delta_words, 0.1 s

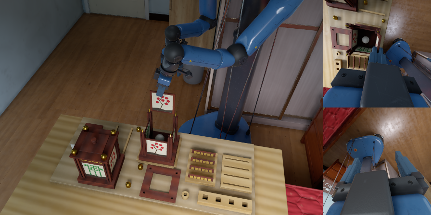R 50 957 1193, 0 100 0, -79 0 62, 94. L -8 835 884, -24 97 5, 22 0 98, 4. Base. Camera 1940, 0 72 69, 100 0 0

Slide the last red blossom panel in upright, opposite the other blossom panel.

R right 0 L down 12 tipaway 0 close 4 B500500500
